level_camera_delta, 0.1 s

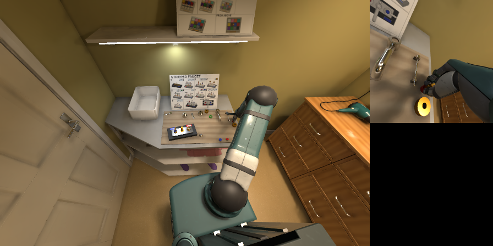R 411 782 657, 0 100 0, 44 0 90, 5, tips 15 36 125, 24 55 127, 6 57 126. Base. Head -12 52. Camera 821, 0 78 62, 100 0 0

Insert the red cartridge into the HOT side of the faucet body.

R500501500500500500495t501507497i499497498m500497498
